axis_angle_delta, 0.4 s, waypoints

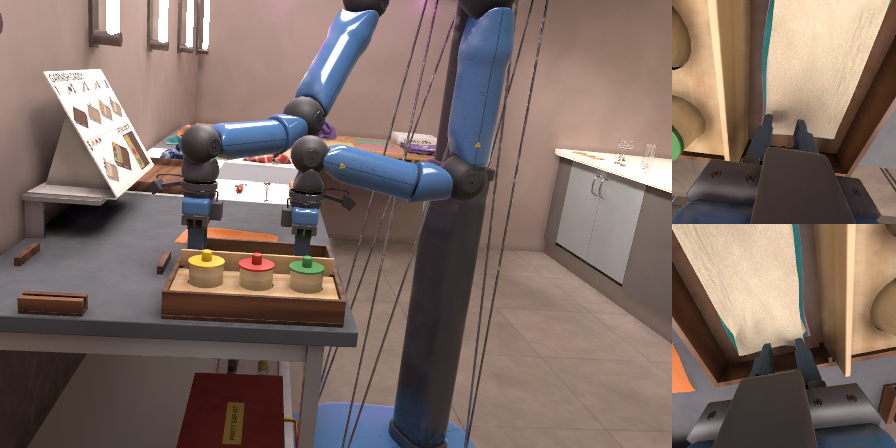R 557 19 896, 0 1 -100, 44 90 1, 32. L 369 108 894, 0 0 -100, -43 -90 0, 32. Base. Camera 896 1104 1286, -50 -83 -26, -87 49 10

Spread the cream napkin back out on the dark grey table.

right position: 0.0 0.0 -1.1
left position: 0.0 0.1 -1.0; rotation: -0.40 -0.92 -0.02 0.1
base: 0.0 -0.1 0.0
